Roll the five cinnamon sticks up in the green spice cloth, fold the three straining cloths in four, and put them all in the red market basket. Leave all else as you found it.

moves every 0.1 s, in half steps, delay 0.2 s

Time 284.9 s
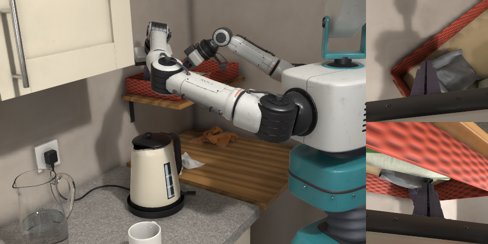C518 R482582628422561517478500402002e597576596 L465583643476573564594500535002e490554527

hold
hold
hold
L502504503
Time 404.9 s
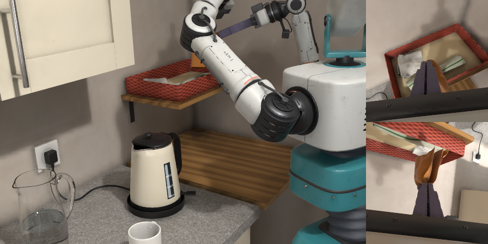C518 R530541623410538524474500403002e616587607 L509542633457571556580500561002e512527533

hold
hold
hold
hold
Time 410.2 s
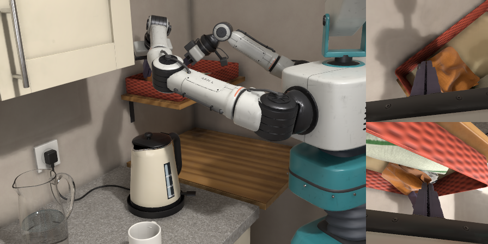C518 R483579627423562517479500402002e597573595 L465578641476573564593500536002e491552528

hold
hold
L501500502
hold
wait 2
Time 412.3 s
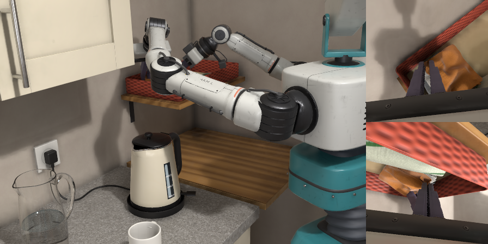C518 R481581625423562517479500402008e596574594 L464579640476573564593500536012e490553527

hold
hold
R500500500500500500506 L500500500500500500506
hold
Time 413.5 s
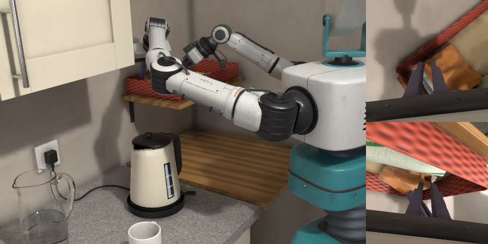C518 R481580626423562517479500402018e597574595 L464579640476573564593500536019e490553527

R513456501502502506500e512490514 L513458501501500502500
R520456501503502508500 L520460501
R528460502503502508500 L528458502504500502500
R535460505501502509500 L534460503504500502500
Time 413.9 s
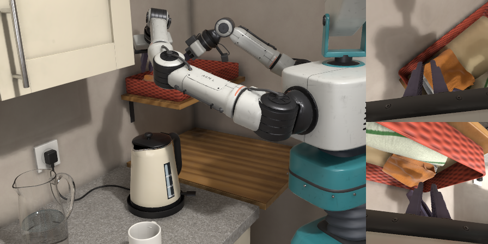C518 R483572626421559517478500402018e598572596 L466571640476573564594500535019e492549528

R538458506501502509500 L537460504504500502500
R542460505501504509500 L541460506506500501500
R537466504502504506500 L537466504
R518480502501500504500 L520482501
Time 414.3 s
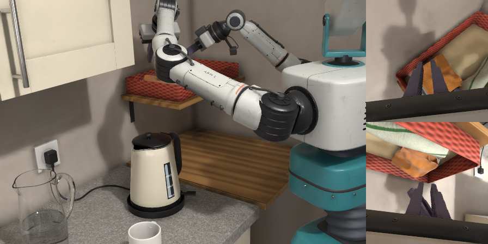C518 R491563626418553520477500403018e603575601 L473562641475571566594500535019e494545528

L506496501
R498502501
hold
R508500494500502500505 L506496491501500502505
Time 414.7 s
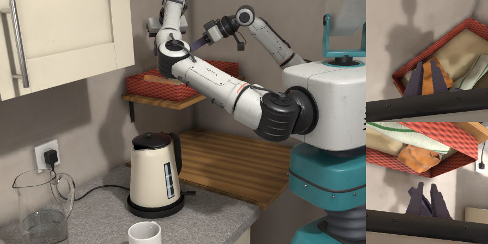C518 R496558627416550521476500403018e606577604 L478558641475570567593500536019e495543528

R528498484500504500500 L519490470
R542496473501504502511 L528482449503498501511
R548494472501504502500 L533480441
R548494474501504502505 L535482442500498500505
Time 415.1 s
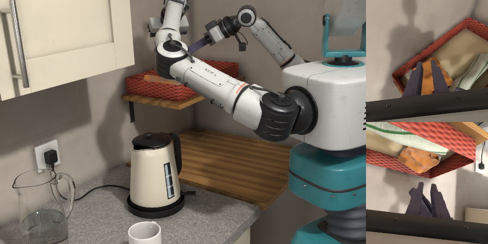C518 R498558625416550522474500403018e607579604 L480557639474569567593500536024e493542526

R545496474498504501500 L534484443500496500500
R545498474498504501506 L533484441503498501505
R545496474501504502500 L531486440503498501500
R543498478501504502517 L530486438500498500518
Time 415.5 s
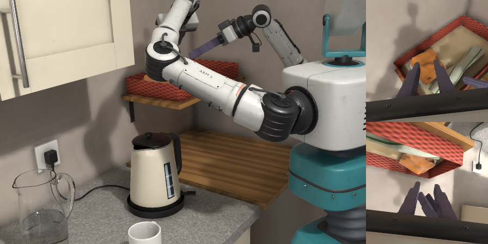C518 R509557619416548525471500404034e611584607 L487552626472568568593500538035e488541516

R540498480501506502500 L530490438500496500500
R539500483500506500517 L531494435500494500517e492490460
R538502484500506500500 L529496432500494500500e493490458
R536502485501506502517 L529496432500494500517e493494461
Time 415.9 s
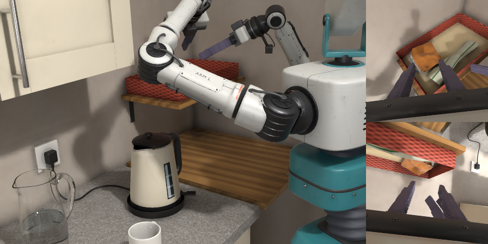C518 R518556614416546529467500405057e614588608 L494550612470566569592500540058e484540506

R536502485501506502500 L529496432501494502500e494494463
R536502485499506503518 L527496430501494502518
R537502487499506503500 L527496430502494499500
R535500488501506502517 L527496430502494499517
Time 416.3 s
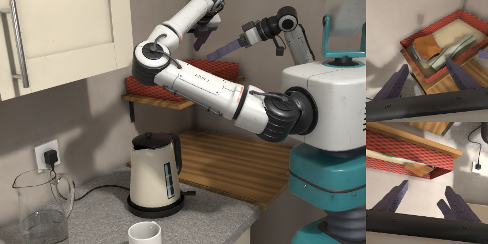C518 R527557610417545533463500407092e617590609 L500548597466565568590500544092e483539497

R534502489501506502500e512498507 L526496429500494500500
R529502490501506502500e518494512 L521498439500494500500
R515502494e513492508 L513498469
hold
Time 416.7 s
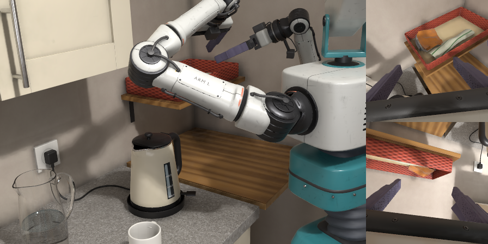C518 R535557608418543537458500409127e619592610 L506548581463563568588500548127e482538489

L499502503
hold
hold
hold
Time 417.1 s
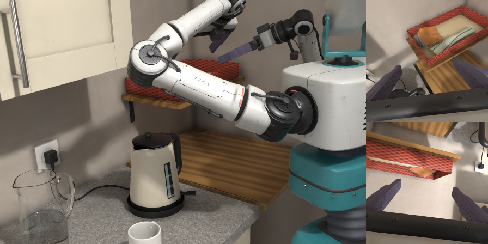C518 R537557607418542539457500410127e621591611 L508547577462563567587500550127e482537488

L500500500
hold
hold
hold
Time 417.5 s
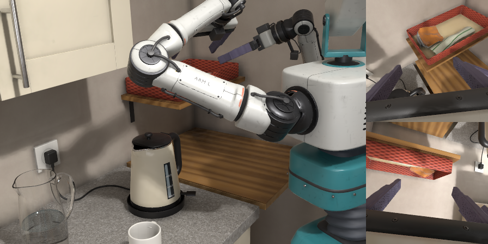C518 R537557607418542539457500410127e621591611 L508547577462563567587500550127e482537488

hold
hold
hold
hold
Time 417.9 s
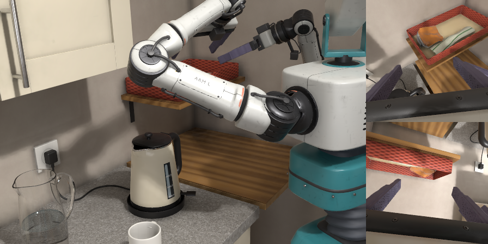C518 R537557607418542539457500410127e621591611 L508547577462563567587500550127e482537488

done
